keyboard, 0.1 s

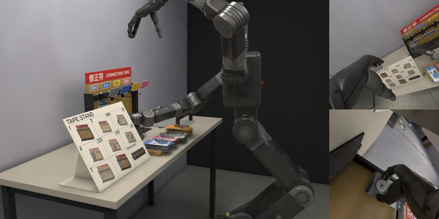R -311 409 1785, -91 -1 41, -40 -6 -91, 49, tips 15 13 124, 24 78 125, 6 77 125, -10 43 56, -22 42 51. L -75 -25 1453, 0 100 0, 97 0 -26, 96, tips 15 12 123, 21 -106 124, 4 -106 125, -13 -107 122, -28 -104 102. Base. Camera 542, 0 19 98, 100 1 0

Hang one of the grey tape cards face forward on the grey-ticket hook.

R> a3 w1 x15
